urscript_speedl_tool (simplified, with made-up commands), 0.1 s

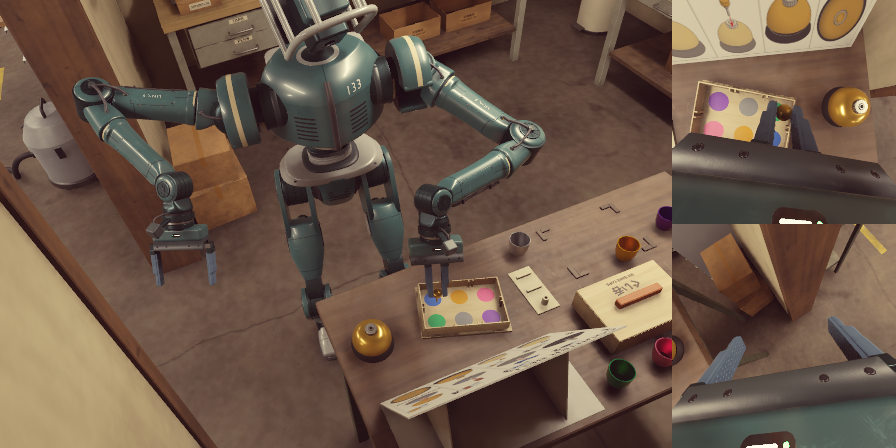R -444 939 722, -4 82 -58, -100 -1 5, 110. L 108 1007 694, 0 87 -49, -100 0 -1, 20. Base. Camera 1145, -9 74 67, 99 11 0

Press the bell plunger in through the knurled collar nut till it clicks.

right: speedl(in_tool([0.000, 0.000, 0.000, 0.00, 0.00, 0.00]), a=5)
right: rq_move(0)
left: speedl(in_tool([0.045, 0.238, 0.026, -0.27, -0.01, 0.36]), a=5)
left: rq_move(232)
set_base([0.000, 0.000, 0.00])
